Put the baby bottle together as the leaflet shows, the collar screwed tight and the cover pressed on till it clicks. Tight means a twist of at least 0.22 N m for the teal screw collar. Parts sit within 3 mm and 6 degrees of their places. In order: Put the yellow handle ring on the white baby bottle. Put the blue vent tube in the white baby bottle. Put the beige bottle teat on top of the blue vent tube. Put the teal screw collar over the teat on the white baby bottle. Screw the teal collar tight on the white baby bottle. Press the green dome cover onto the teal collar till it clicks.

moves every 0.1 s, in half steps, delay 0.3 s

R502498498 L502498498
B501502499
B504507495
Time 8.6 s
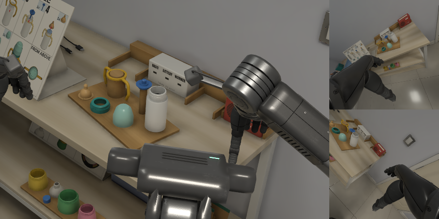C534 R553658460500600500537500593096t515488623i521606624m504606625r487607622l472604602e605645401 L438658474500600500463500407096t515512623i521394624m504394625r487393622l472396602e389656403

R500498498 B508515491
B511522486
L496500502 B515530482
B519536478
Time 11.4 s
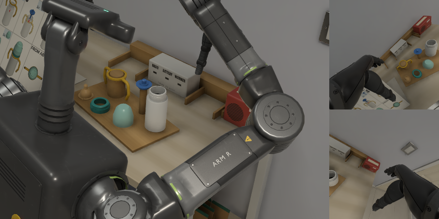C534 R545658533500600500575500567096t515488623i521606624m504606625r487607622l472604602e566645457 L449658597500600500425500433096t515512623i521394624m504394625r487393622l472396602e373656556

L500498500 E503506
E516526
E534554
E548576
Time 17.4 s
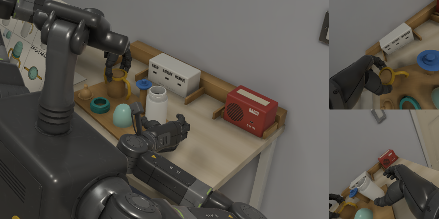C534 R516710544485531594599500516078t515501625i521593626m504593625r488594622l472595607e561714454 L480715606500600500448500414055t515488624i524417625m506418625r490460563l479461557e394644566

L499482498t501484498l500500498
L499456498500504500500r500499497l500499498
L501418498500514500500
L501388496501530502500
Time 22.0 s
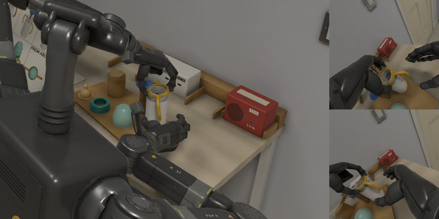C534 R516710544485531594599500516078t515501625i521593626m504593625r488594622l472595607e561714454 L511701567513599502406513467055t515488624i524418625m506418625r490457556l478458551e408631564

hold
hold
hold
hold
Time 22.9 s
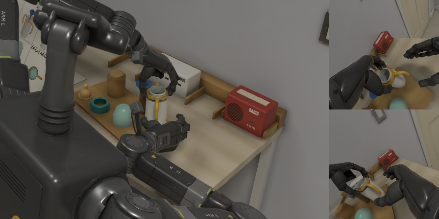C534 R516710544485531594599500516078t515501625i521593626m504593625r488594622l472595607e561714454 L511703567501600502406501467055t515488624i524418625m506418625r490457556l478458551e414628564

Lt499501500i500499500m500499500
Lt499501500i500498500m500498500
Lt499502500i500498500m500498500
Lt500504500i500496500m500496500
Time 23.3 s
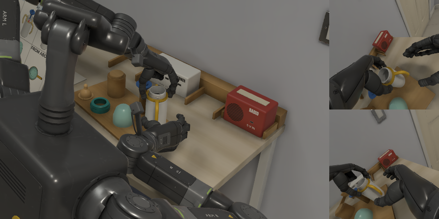C534 R516710544485531594599500516078t515501625i521593626m504593625r488594622l472595607e561714454 L511705567500600503406501467058t516490624i524416625m506417625r490457556l478458551e415627564

hold
Li500499500r500501502l500501501
Lr500502506l501503503
R498500509t500504500i500497500m500496500r500496500l501497501e489512505 L501486498t500494500i500506500m500506500r500503510l501503509
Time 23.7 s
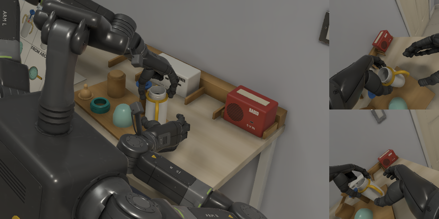C534 R516710544485531594599500516078t515501625i521593626m504593625r488594622l472595607e561714454 L511705567500600503406501467064t515492624i524413625m506414625r490457556l478458551e415627564

R494508531e472528510 L501466498t500488500i500511500m500512500
R489516551t500501500i500501500m500499500 L490454515498494501500t500488500i500512500m501512500
R486518562t500507500i500497500m500498500 L470456548498484501500t500489500i500512500m501512500
R487518564t500501500i500499500m500499500 L456472571496476501500t500490500i500510500m500505500
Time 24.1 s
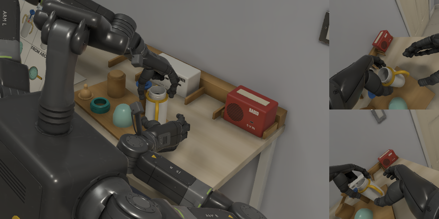C534 R516710545485531594599500516074t515502625i521591626m504591625r488592622l472593608e559716455 L511704567500600503406501467060t515491624i524416625m506416626r490460563l479461557e414627563

R487520566t500506500i500498500m500498500 L453484576498474501500i500505500m500506500
R490518559t500497500m500501500 L464496558498482501500t500497500i500504500m500504500
R493514548m500501500 L480508533500490500500t500499499m500502499
R496508528t500497500 L493512512t501490498i499507499m500506498r500500498l500500498
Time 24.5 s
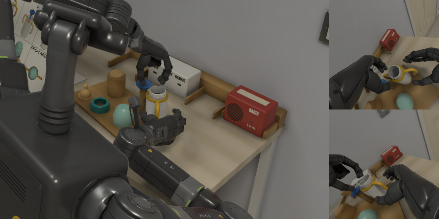C534 R513714558485531594599500516068t515507625i521589626m504589625r488590622l473592608e552718461 L505697577500600501410500457032t515477625i524430625m506429626r490460566l479461560e406629563

R497502511 Lt500499500i500501500m500501500r500499500l501500500
Li500499500r500500501l501500500
Lr500500501l500500501
Rt500504500i500496500m500494500r500494500l500492501
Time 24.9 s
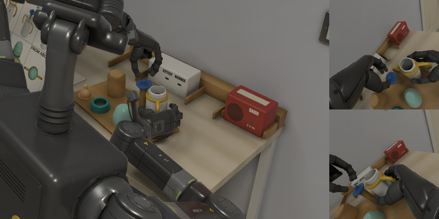C534 R512717567485531594599500516070t515505625i521589626m504590625r488590622l473592608e548719464 L502699584500600500413500451020t516470623i523436625m506434624r490460565l479461559e404631563

Rt500509500i500491500m500489500r500489500l500486501
Rt500510500i500490500m500488500r500488500l500487500
Rt500510500i500490500m500489500r500490500l500496500
Rt500503500i500500499m500499500r500499500
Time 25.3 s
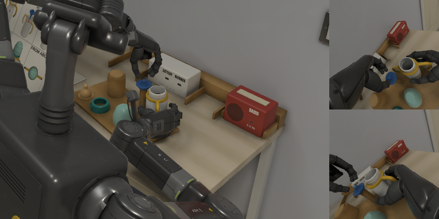C534 R512717567485531594599500516065t515507625i521587626m504587625r488587622l473586609e548719465 L502699584500600500413500451025t515474624i524433625m507433625r490460566l479461560e404631563

Rt501515498i500497499m500498499r500498500
Rt501527495i500491498m500496498r500497499
Rt501528495i500488499m500493498
Rt500529494i500483498m500487498l500499500
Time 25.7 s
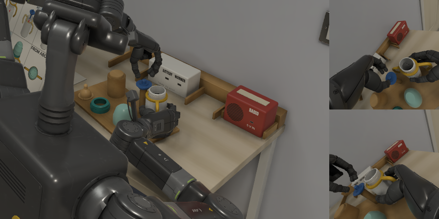C534 R512717567485531594599500516055t515510625i521580625m504580626r487579622l473579609e548719465 L502699584500600500413500451026t515474624i524433625m507433625r490460566l479461560e404631563

Rl500496500
hold
hold
hold
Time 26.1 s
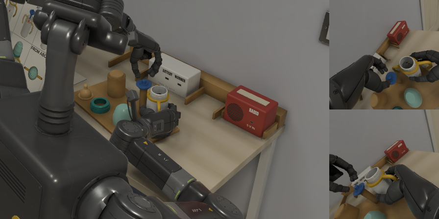C534 R512717567485531594599500516051t516514624i521579625m504581626r487580622l473579609e548719465 L502699584500600500413500451026t515474624i524433625m507433625r490460566l479461560e404631563

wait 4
Rt499529493r501496500
hold
hold
L499518498t500494500i500505500m500505500
L499534498
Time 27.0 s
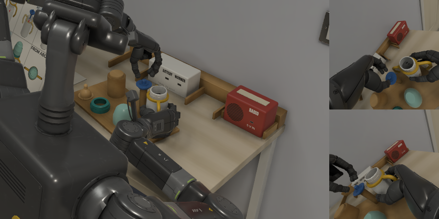C534 R512717567485531594599500516051t516514624i521579625m504580626r488580622l473575609e548719465 L502699584500600500413500451026t515474624i524433625m507433625r490460566l479461560e404631563

L499532498i500505500m500505500
Lt500495500i500505500m500505500
Li500505500m500505500
Lt500496500i500505500m500505500
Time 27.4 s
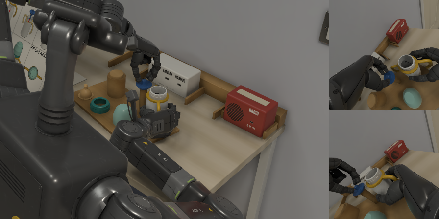C534 R512717567485531594599500516051t515513624i521579625m504580626r488580622l473575609e548719465 L502704584500600500413500451015t515468624i524438625m507438625r490460566l479461560e405632564

Lt500501500i500505500m500500499
Lt500498499i500502500m500502499
Lt500493498i499502499m500504499r500500499l500500499
Lt501490498m500504499r500500497l501500497
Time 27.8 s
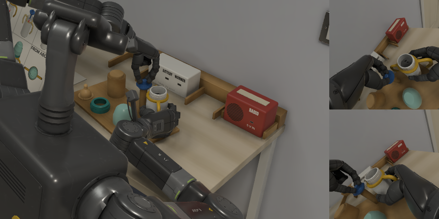C534 R512717567485531594599500516051t515513624i521579625m504580626r488580622l473575609e548719465 L502704584500600500413500451010t515467625i524443626m507441626r490460566l479461560e405632564

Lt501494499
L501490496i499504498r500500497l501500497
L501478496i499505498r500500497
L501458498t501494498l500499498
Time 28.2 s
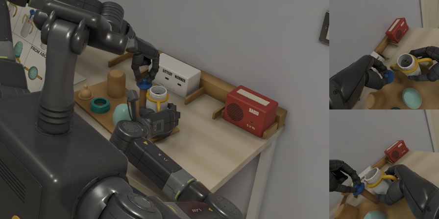C534 R512717567485531594599500516051t515513624i521579625m504580626r488580622l473575609e548719465 L501704584500600500413500451007t515464624i524442626m507444625r490460564l479461557e405632564

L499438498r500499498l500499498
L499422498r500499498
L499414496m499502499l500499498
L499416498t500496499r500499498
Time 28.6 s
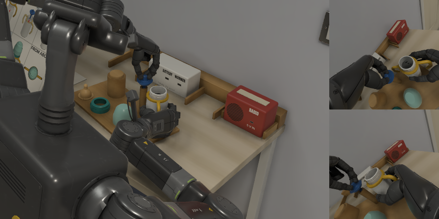C534 R512717567485531594599500516051t515513624i521579625m504580626r488580622l473575609e548719465 L502697584500600500413500451006t515464624i524442625m507444625r490460561l479460555e404631563

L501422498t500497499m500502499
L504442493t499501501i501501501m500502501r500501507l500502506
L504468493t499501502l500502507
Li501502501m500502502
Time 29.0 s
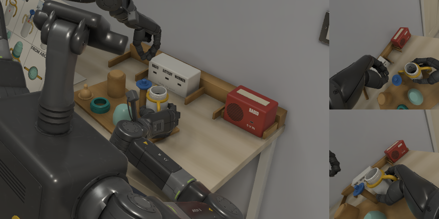C534 R512717567485531594599500516051t515513624i521579625m504580626r488580622l473575609e548719465 L502682584500600500413500451000t516458623i523446624m506446624r490459558l479459553e403628560

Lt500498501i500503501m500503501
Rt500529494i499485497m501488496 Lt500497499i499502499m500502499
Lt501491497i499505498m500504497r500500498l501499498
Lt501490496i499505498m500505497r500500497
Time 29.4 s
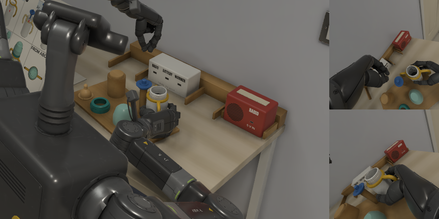C534 R512717567485531594599500516051t515513624i521579625m504580626r488580622l473575609e548719465 L502678583500600500413500451000t515460625i524448626m506448626r490460566l479461560e403626559

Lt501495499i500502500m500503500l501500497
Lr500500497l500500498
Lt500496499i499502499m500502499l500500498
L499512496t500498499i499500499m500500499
